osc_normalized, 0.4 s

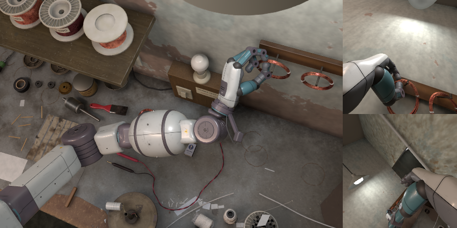R 610 -64 791, -10 98 -17, 97 13 21, 119, tips 21 -14 152, 30 130 154, 6 130 155. L 797 710 467, 86 51 -2, 30 -54 -79, 0, tips 25 -44 132, 28 -68 135, 8 -54 89. Camera 669 187 1417, -13 37 -92, 99 0 -14

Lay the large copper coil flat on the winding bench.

[0.000, 0.000, 0.000, 0.000, 0.000, 0.000, -1.00, 0.000, 0.000, 0.000, 0.000, 0.000, 0.000, 0.000, 0.000, 0.000, 0.014, -0.034, 0.119, 0.000, 0.000, 0.000, 1.00, 0.002, -0.006, -0.002, -0.002, 0.013, -0.002, 0.000, -0.001, -0.034]
